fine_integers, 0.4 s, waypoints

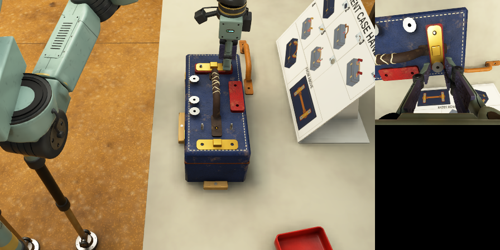R 676 213 971, 0 0 -100, 19 98 0, 30. Base. Camera 521 -524 1639, 4 62 -78, 100 -8 -1
67643,21335,97067,-2934,-31273,16,2960,0,0,0

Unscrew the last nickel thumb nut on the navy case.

67614,21346,97108,-3335,-31232,20,1764,-2,3,0
